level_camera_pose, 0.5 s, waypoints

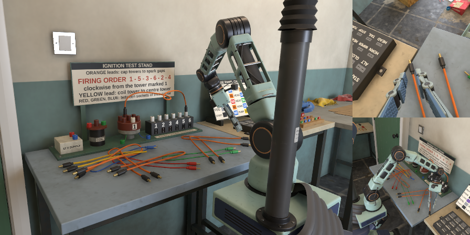R 284 323 1204, 54 84 -10, -18 0 -98, 24. Base. Camera 387, 0 23 97, 100 -2 0
R571581551554584490482500402024 B500500500

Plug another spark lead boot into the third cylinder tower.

R578591550554584490482500402024
